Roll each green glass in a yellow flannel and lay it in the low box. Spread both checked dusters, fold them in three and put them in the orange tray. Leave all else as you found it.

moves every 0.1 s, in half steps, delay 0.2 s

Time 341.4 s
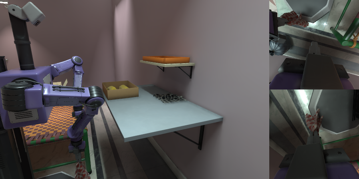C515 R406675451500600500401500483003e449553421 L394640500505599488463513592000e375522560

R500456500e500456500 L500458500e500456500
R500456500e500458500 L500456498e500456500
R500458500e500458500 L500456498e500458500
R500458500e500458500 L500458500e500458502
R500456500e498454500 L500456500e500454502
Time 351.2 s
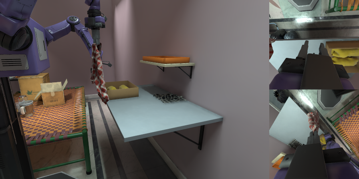C515 R448492458501600500403501523003e435429375 L434560505500600499489501599040e385451546

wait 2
B501500500
B508500500
B522500500
B539500500
B552500500
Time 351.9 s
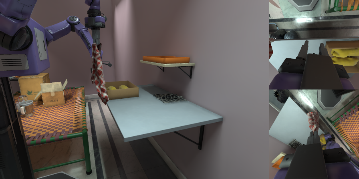C515 R448491458501600500403501523003e438429376 L435560505501600500489501599040e388451547

B560500500
B561500500
B557500500
B548500500
B534500500
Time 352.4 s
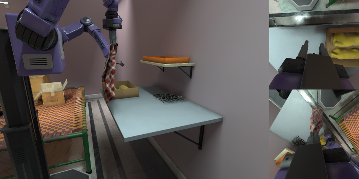C515 R473492468500600500403500523003e459429384 L459561515500600499489501599040e409451555

B517500500
hold
hold
hold
hold
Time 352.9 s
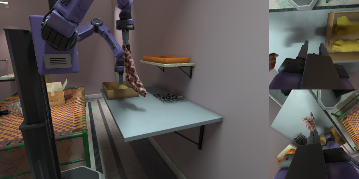C515 R486492473500600500403500523003e472429390 L472561520500600499489501599040e423451561

hold
hold
hold
hold
hold
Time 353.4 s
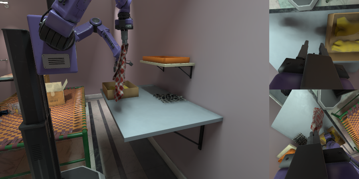C515 R486492473500600500403500523003e472429390 L472560520500600499489501599040e423451561

hold
hold
hold
hold
hold
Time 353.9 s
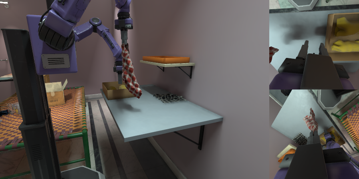C515 R485492473501600500403501523003e472429390 L472560520500600499489501599040e423451561

hold
hold
hold
hold
hold
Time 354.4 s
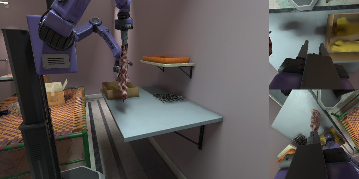C515 R485492473501600500403501523003e472429390 L472560520500600499489501599040e423451561

hold
hold
hold
hold
hold
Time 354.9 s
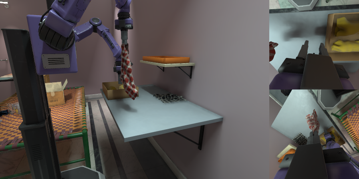C515 R485492473501600500403501523003e472429390 L472560520500600499489501599040e423451561

hold
hold
hold
hold
hold
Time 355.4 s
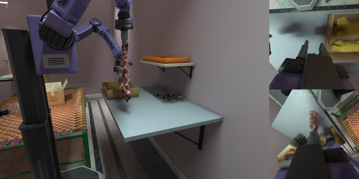C515 R485492473501600500403501523003e472429390 L472560520500600499489501599040e423451561

hold
hold
hold
hold
hold
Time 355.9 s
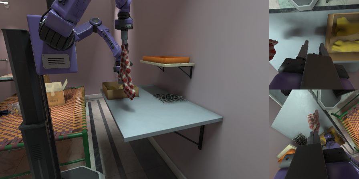C515 R485492473501600500403501523003e472429390 L472560520500600499489501599040e423451561

hold
R501500506500504500500 L497498505500492500500
R504500511500510500500 L496496509500484500500
R508500519500516500500 L491494518500470500500
R509500525500520500500 L488492523500462500500
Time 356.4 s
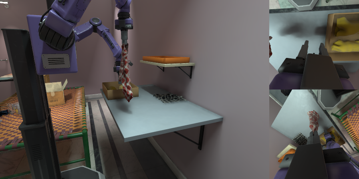C515 R485492473501600500403501523003e472429390 L472560520500600499488501599040e422450561

R509502529500524500500 L487490527500454500500
R510502533500526500500 L487490527500452500500
R510504533500526500500 L484490525500450502500
R510504531502526500500 L484492523500452502500
R512506530502526500500 L486492523500452502500
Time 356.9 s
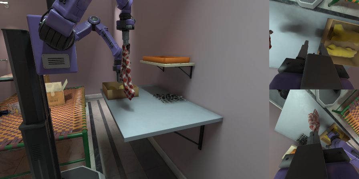C515 R487492478500600500408500538003e471427397 L469558525501600499460501592040e418446561

R509506529500526500500 L486492523500452500500e482484501
R509506529500526500500 L488492523500452500500
R508506531500528500500 L488492523500452500500
R508508531500528500500 L488494521500452502500
R509508529500526502500 L488494521500452502500
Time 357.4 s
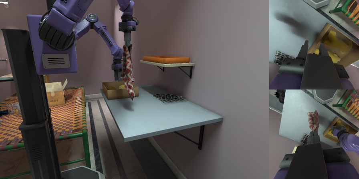C515 R489493484500600500416500554003e470427404 L466557529500600499431501573040e415442561

R509508527500526502500 L487494519500452502500
R509508527502526500500 L489494516500452500500
R510510531502528500500 L487496517500452500500
R508512533502526500500 L487496517500450500500
R507514535500526500500 L485496519502452500500
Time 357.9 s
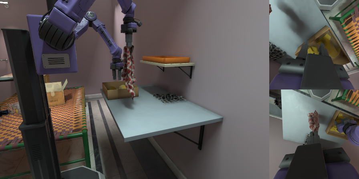C515 R491495490500600500428500569003e469427411 L464556533500600499411500545040e413439559

R509516535500526500500 L487496519500452500500e492484487
R508520533500528500500 L487496517500452500500e492486489
R508520533500528500500 L488498514500452500500e492488491
R506522531500528500500 L488498512500452502500
R505524528500526498500 L488498512500452502500
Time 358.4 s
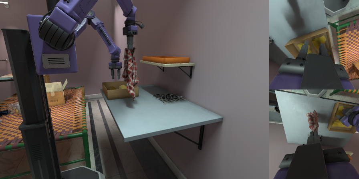C515 R493498497499600500442499582003e468429419 L461555537501600499401501512040e411435556

R504528522500526498500 L492498510500452500500
R505528515502526500500 L491498506500452500500
R503530506502520500500 L494498503500452500500
R504532499502514500500 L494498501500450500500
R504538489 L496500499500450500500
